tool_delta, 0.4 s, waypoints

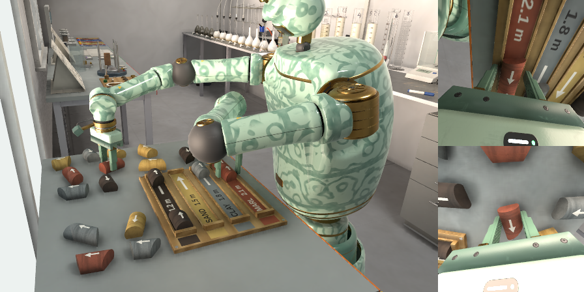R -348 504 1030, -1 100 -1, -76 0 65, 41. L 41 493 977, 0 100 -1, -92 0 -40, 56. Base. Camera 526, 1 39 92, 100 -2 0

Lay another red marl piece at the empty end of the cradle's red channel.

R501499453500500500492 L508511461500500495510 B500500500
